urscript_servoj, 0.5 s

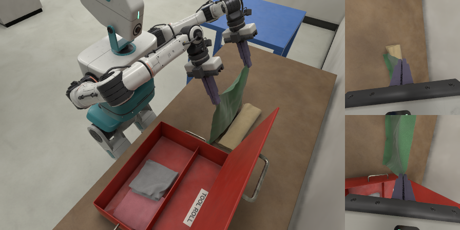R joints 127 8 -90 84 97 -92 -13, 502 18 268, 50 -1 -87, 87 -2 50, 2. L joints 116 57 -77 102 90 -99 -48, 514 294 267, 50 -1 -87, 86 -5 50, 2. Torso joints 287. Base. Camera 711 -583 904, -36 54 -76, 82 57 1
servoj([2.2125, 0.1399, -1.5736, 1.4604, 1.6878, -1.6096, -0.2266]) # right
rq_move(251) # right
servoj([2.0201, 0.9943, -1.3470, 1.7778, 1.5721, -1.7290, -0.8366]) # left
rq_move(252) # left
set_torso([0.287])
set_base([0.000, 0.000, 0.0000])

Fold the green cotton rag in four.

servoj([2.1831, 0.1629, -1.5580, 1.5661, 1.7257, -1.6170, -0.1399]) # right
rq_move(255) # right
servoj([1.9913, 1.0546, -1.3431, 1.8830, 1.6164, -1.7540, -0.7869]) # left
rq_move(254) # left
set_base([0.000, 0.000, -0.0004])
